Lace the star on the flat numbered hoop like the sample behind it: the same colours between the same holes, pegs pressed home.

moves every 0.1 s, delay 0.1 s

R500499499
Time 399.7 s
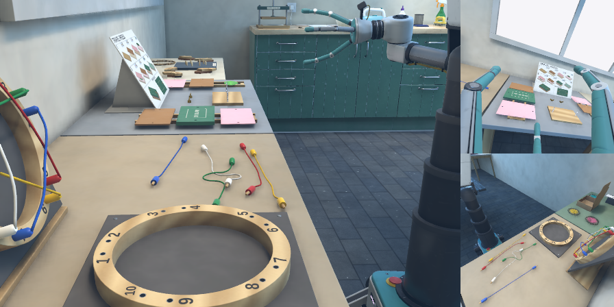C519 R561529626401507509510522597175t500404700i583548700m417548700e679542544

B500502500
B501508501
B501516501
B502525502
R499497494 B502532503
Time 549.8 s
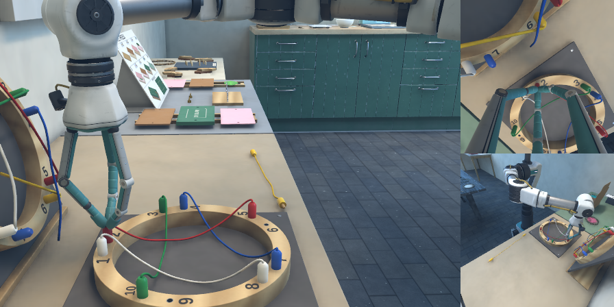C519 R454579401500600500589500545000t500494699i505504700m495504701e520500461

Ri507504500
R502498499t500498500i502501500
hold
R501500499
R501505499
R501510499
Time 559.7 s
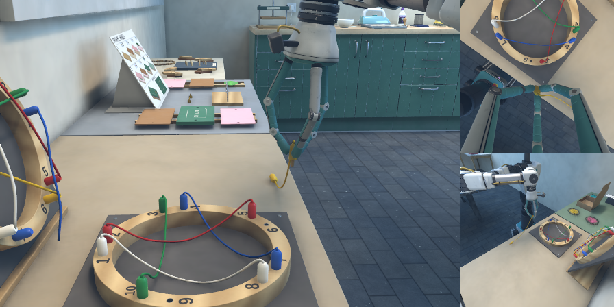C519 R525562425488599502483496598009t500488698i508506698m491505698e566491506

R475530468509498494500
R484529482506499496500
R493523493503500498500
R499517499
R501509501
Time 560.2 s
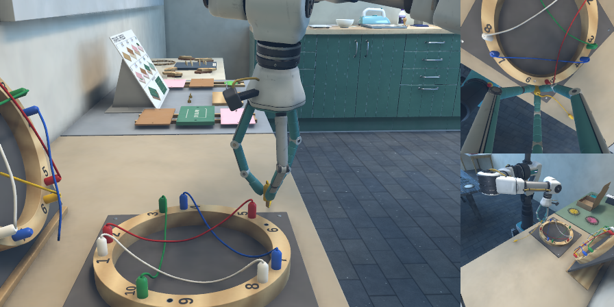C519 R514575413497599516480484597009t500488698i508506698m491505698e539491487

R502504500
hold
hold
hold
R501502499
R501505499501500501500
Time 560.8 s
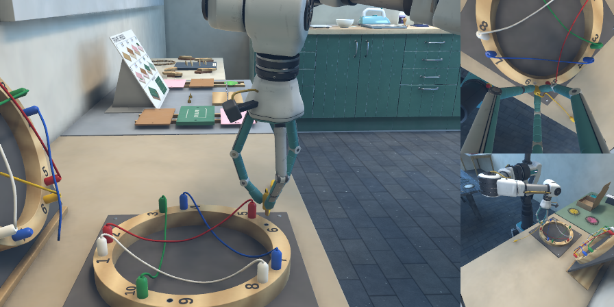C519 R515577414497599515480484597009t500488698i508506698m491505698e539491487

R501508499
R501508499501500501500
R501507499
R501505499
R501504499
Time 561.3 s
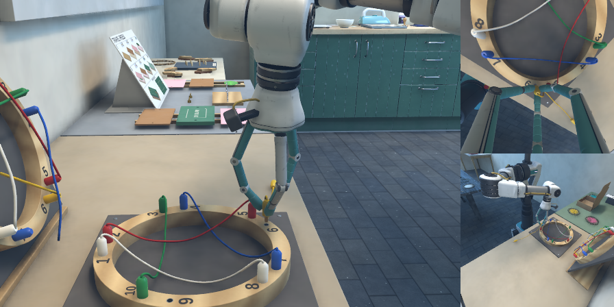C519 R515580414496599516481483597009t500488698i508506698m491505698e539493486

R501505499
R501506499t500511497i483491493
R502506500
hold
R501503500
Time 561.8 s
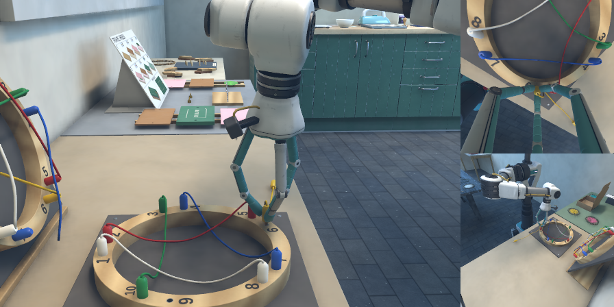C519 R515583414496599516481483597009t500488698i508506698m491505698e538494486

hold
hold
R501500499501500500500t500506498i492495497m509495497
R501498499500500500500t500499500i500500501m500500501
R501493500496500499500i501500500m499500500e511497511
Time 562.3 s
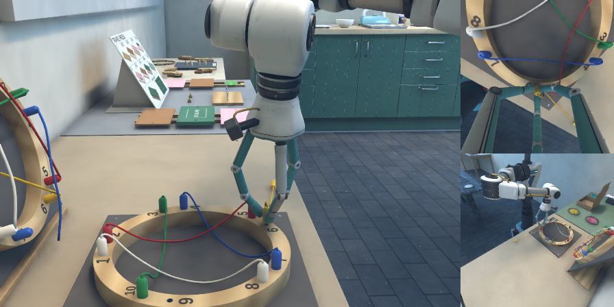C519 R515583414495599517481483597009t500488698i508506698m491506698e538494486

R501487501491500498500
R501483502488500497500
R500484502487500497500
R500489502491500498500i500500499m500501500
Rt500499501i502501501m498501501
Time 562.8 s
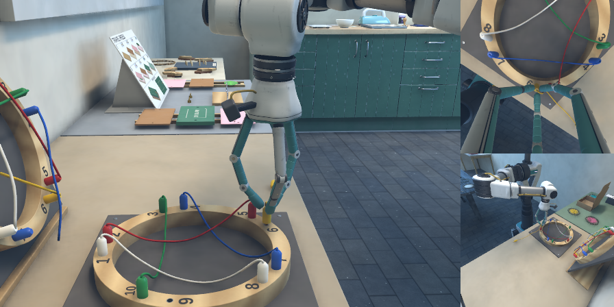C519 R515578414499600504480496598011t500487698i509506698m490506698e546494493

Ri503501501
Rt500500501i501500501m500500501
Rt500504500i497498500m503498500
Rm504498500
Rt500505500i497498500m504498500
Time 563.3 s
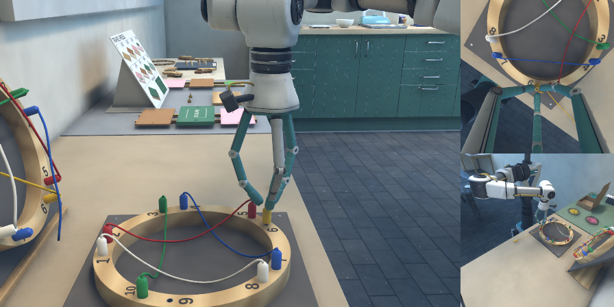C519 R515577414499600500480500598010t500489699i510506699m490506699e548495495

Rt500504500i497498500m504498500
Rt500504500i497498500m504498500
Rt500504500i497498500m504498500
Rt500504500i496498500m504497500
Rt500505500m505497500
R501501499t500506500i495497500
R501503499t500507499i494496499m506496499
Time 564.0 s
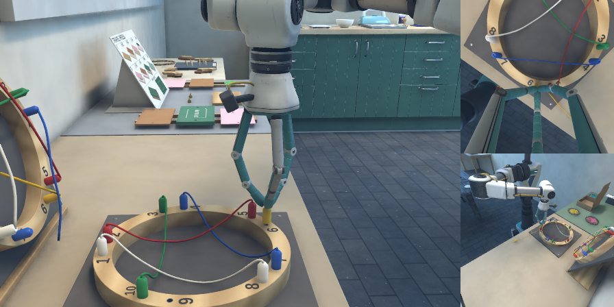C519 R515577414499600500480500598000t500495700i506504700m495504701e548495495

R501506499
R501508500t500505498m506495497
R501509500t500509496i489493495m511492494
R501509501
hold
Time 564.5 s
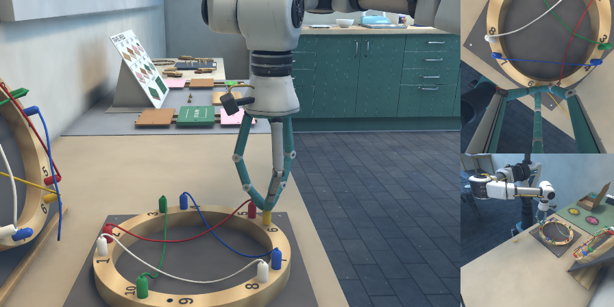C519 R515579413499600500480500598000t500496700i505504701m496504701e548495495

R501505500
hold
hold
R501501500t500508498i491493496m510492496
R501499500t500507498i492493496m509492496
R501498499t500503499i496496497m505495497
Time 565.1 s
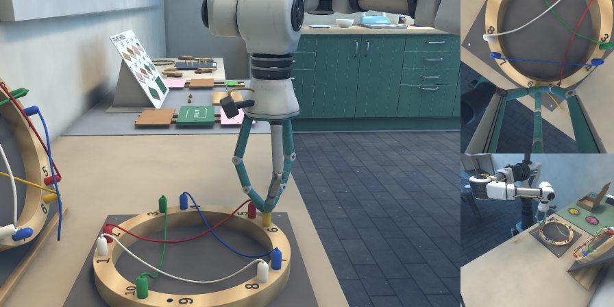C519 R515579414499600500480500598000t500496700i505505701m496505701e548496495

Rt500494499i503500498m497500498
R501499499t500489500i508503499m491503499
Rt500488500i508504500m491504500
Rt500493500
Rt500498500m498501500
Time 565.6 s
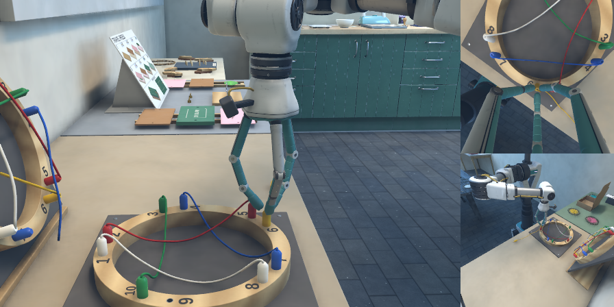C519 R515579414499600500480500598015t500486700i512507700m488507700e548496495

hold
R501500499
R501504499
R501510499
R501511499
R501509499
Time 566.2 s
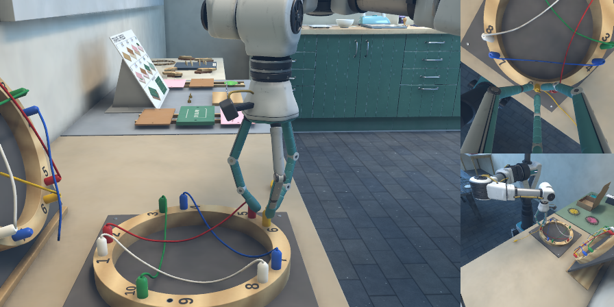C519 R515581414499600500480500598019t500484700i514508700m486508700e548496495

hold
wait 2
Rt500501500i499499500m501500500
Rt500504499i495497499m504497499
Rt500503500i498498500m502499500
Rt500502499i497498499m502498499
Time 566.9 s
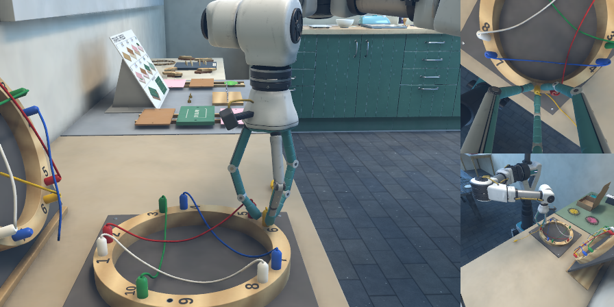C519 R515583414499600500480500598016t500485699i512507700m488507699e547497495

Rt500502499i497498499m503498499
Rt500503499i496498499m504498499
R501498499
R501495499
R501494499
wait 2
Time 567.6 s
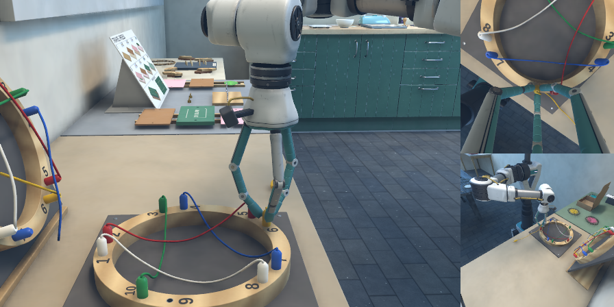C519 R515582414499600500480500598011t500488699i510506699m490506699e547497495

hold
R502487500t500501500i498498499m502498499
R504475501500503500500i499499500m501499500
R510465506502514502500t500499500i501500500m499501500e512486507
R515462512503528503500t500494501i507504501m494504501e518483511
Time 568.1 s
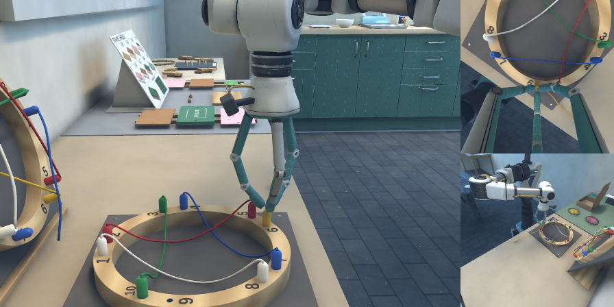C519 R515577414499600500483500598009t500488699i509505699m491505699e548496495

R518467517504538505500i506504500
R519476519504543506500m496502500
R519484521503544507500t500499500
R518488522503545508500
R517491524502545508500
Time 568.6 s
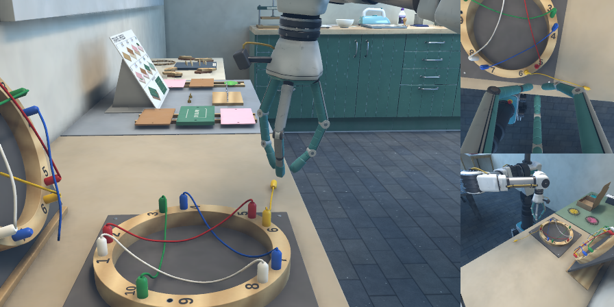C519 R522566423493599507541496591022t500483700i515509699m485509699e556490500

R516494525502545508500e525502515
R515496526501545508500e526504515
R514497527501545509500e528505513
R512499527501545509500
R511501528500545509500
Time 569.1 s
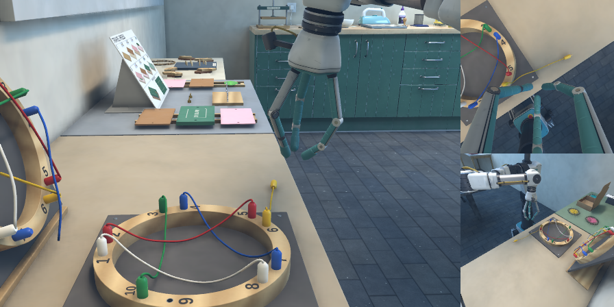C519 R529564437487598517593506536023t500482700i515509699m485509699e569492507

R509502528500545509500
R508503528500545509500
R506505528501545508500
R505507528501545508500
R502510528502545509500
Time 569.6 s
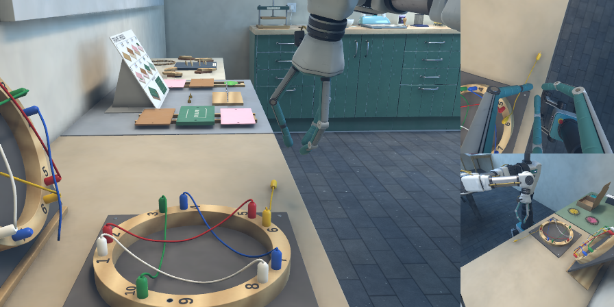C519 R532565450489596525595518474023t500482700i515509699m485509699e577496511

R499512527502545509500
R495515524503545510500
R492518522504545510500
R490521519504545510500e493501498
R489522516505544510500e489498498
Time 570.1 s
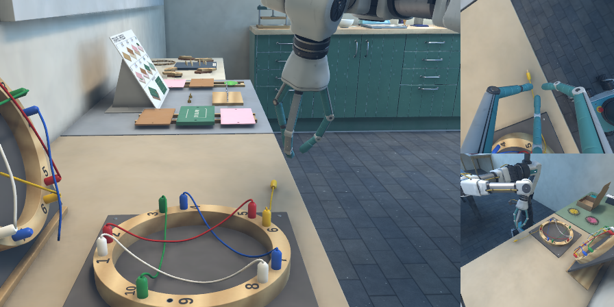C519 R530573463497594535547532418023t500482700i515509699m485509699e580500512

R488522513505541511500
R488522510506538510500
R489521508505530509500
R490520507504522506500
R493517506502512504500
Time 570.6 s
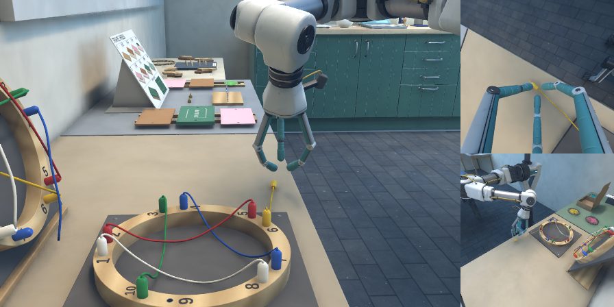C519 R526583468504591541496541409023t500482700i515509699m485509699e573500510

R495513504
R498507502
R499503500500500501500
hold
hold
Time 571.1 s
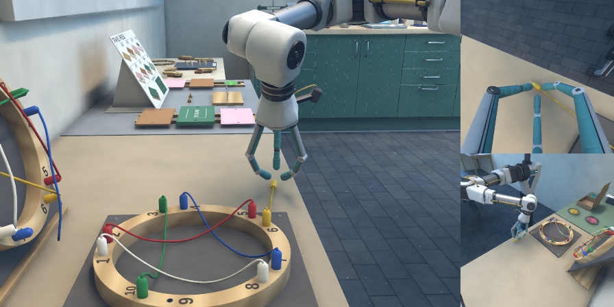C519 R524587470505591542489542410023t500482700i515509699m485509699e571501509

hold
R500507503
R498515506
R498519507
R498516505500501500500
R500509502
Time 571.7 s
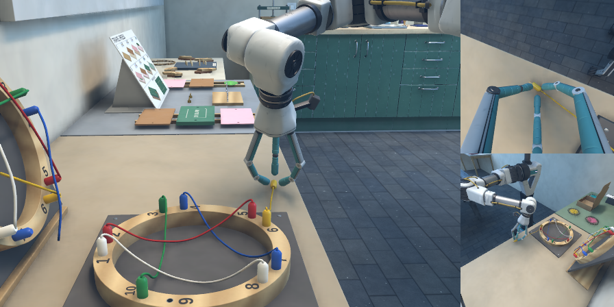C519 R523593472505591542488542410023t500482700i515509699m485509699e571503509

R501505500
hold
hold
R501500501
R501500502
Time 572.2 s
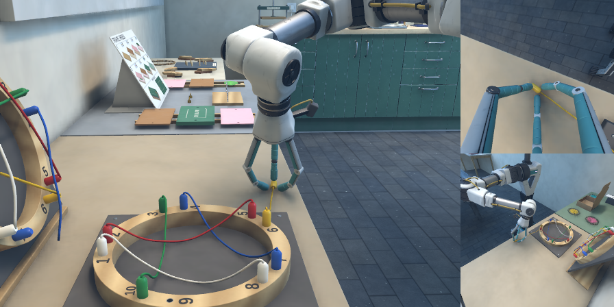C519 R523595473505591542488542410022t500482700i515509699m485508699e571503509

R501500503m499501501
R501500504i501500501
hold
hold
Ri501501501
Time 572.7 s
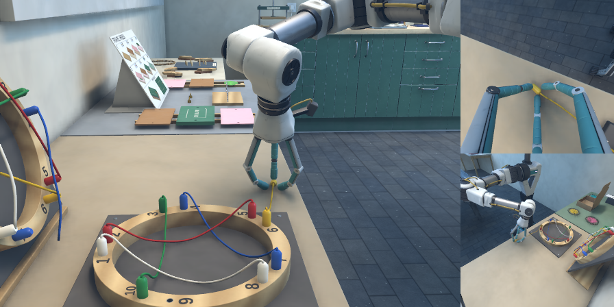C519 R523595474505591542488542410022t500482700i515508700m485509699e573503510

Ri498499500m502499500
Ri495498500m504498500
Ri495498500m504498500
Rt500503499i498499499m502499499
Rt500504499i498499499m502499499
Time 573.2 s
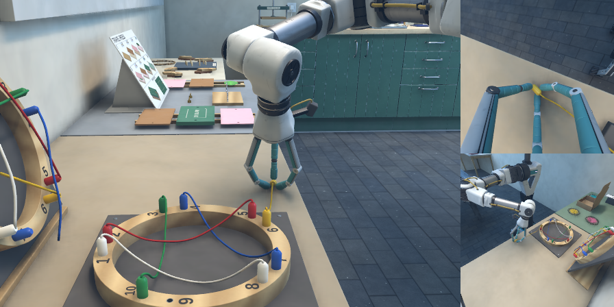C519 R523595474505591542488542410017t500482700i511506700m488507699e573504510

Rt500505499i497499499m503499499
R501498499t500503500
R501495499i496499499m504499499
R501490499m504498499
R501484499t500502500i497498499
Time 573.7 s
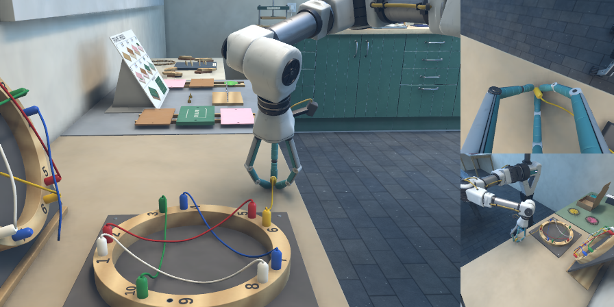C519 R523594474506591542488542410013t500486699i510506699m490506699e573504510

R501481499
R501482499
R501486499t500502499i497499499m502499499
hold
R501496499
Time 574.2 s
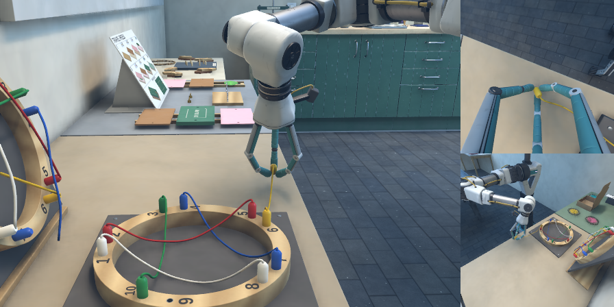C519 R523588474505591542488542410012t500486699i510506699m490506699e574502511

hold
hold
R501507499
R501514499e498501499
R501517499e496500498
R500514499t500501500m502500500e497500499
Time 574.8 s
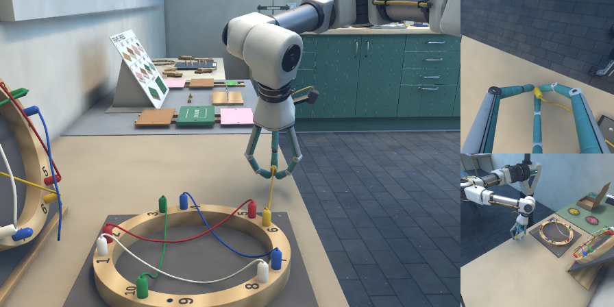C519 R523590474506591542488542410012t500486699i509506699m490506698e574503510

R501508499i499500500m501500500e500502500
Rt500499500i501500500m499500500
Rt500499500i501501500m499500500
R501499499t500498500i502501500m498501500
Rt500497500i503501500m498501500
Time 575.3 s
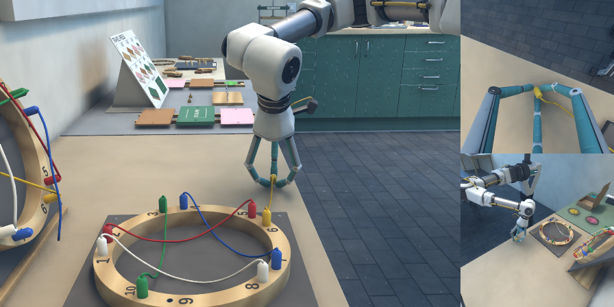C519 R523594474505591542488542410014t500485699i510507699m489507699e573503510

Rt500496500i505503500m496502500
Ri505502500m496502500
Rm496502500
hold
R501498499
